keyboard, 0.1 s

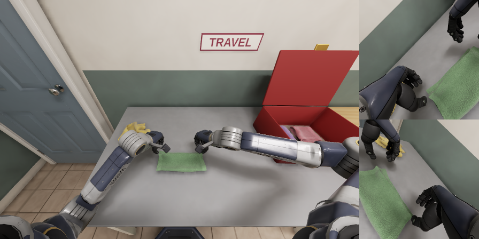R 106 516 357, -2 100 4, -41 -4 91, 33, tips 15 23 124, 21 71 126, 4 71 125, -12 72 122, -28 74 109. L -107 519 359, 1 100 7, -24 7 -97, 34, tips 15 -22 124, 21 -72 126, 4 -71 126, -13 -72 122, -28 -74 109. Base. Head 0 42. Camera 1403, 0 67 74, 100 0 0

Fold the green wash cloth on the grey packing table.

R> f8 s1 e3 L> d3 f9 s2
